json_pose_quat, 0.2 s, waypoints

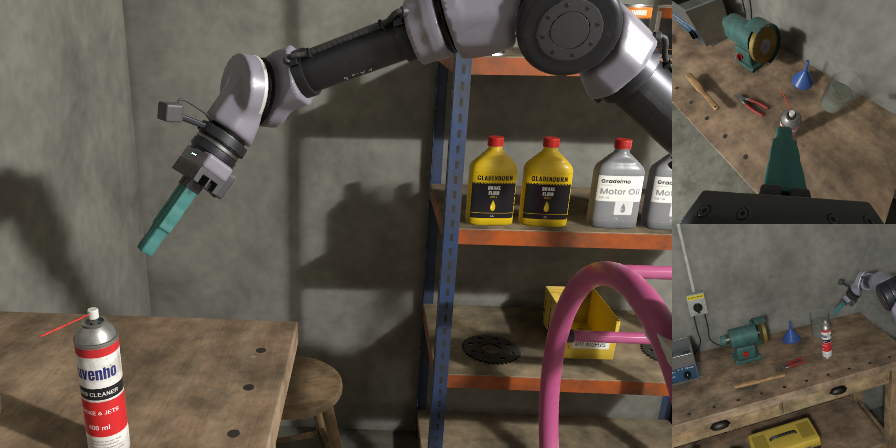R 285 -924 302, 39 -52 -76, -81 -58 -2, 0. Camera 1029 -647 587, -95 -5 -32, -5 100 1
{"arm": {"position": [0.285, -0.924, 0.302], "rotation": [0.150, 0.832, -0.432, 0.315], "gripper": 0.000}}

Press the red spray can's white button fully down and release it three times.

{"arm": {"position": [0.285, -0.945, 0.291], "rotation": [0.161, 0.825, -0.456, 0.291]}}
